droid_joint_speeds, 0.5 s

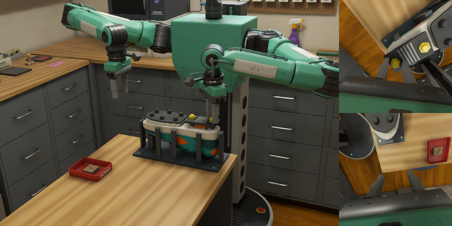R joints 116 40 -106 109 -71 85 -29, 533 -163 1073, 1 1 -100, 100 9 1, 58. L joints 85 46 -75 117 92 -102 -150, 507 192 1021, 0 0 -100, -65 -76 0, 32. Torso joints 613. Base. Camera 1653 692 1547, -80 -47 -37, -49 87 -4

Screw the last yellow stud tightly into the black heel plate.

[0.00, 0.00, 0.00, 0.00, 0.00, 0.00, 0.00, 0.47, 0.03, 0.01, -0.04, 0.01, 0.00, 0.03, 0.68, 0.71, 0.000, 0.000, 0.000, 0.000]
